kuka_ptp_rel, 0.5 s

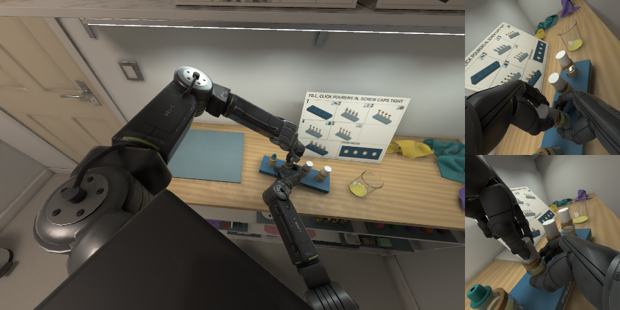R joints 20 -2 -53 78 -50 -61 148, 563 65 907, 73 51 -46, 57 -82 0, 29, tips 13 17 105, 21 58 105, 5 58 105, -8 36 47, -18 35 42. L joints 90 31 -116 95 54 -40 60, 566 69 959, -2 1 -100, -89 45 2, 19, tips 14 -22 104, 20 -54 105, 4 -55 105, -8 -34 52, -17 -33 48. Torso joints 817. Base. Head 36 52. Camera 114 46 1480, 50 36 -79, 59 -81 0

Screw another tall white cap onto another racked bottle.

R: GRIP(14.5)
L: PTP_REL {A1 -9.93, A2 -0.06, A3 15.11, A4 -16.12, A5 50.33, A6 -10.48, A7 -86.68}
L: GRIP(4.5)
L: SET_thumb({thumb_x -1.3, thumb_y 0.2, thumb_z 0.5})
L: SET_ring({ring_x 0.1, ring_y 0.1, ring_z -2.1})
L: SET_little({little_x -0.5, little_y -0.1, little_z -2.9})
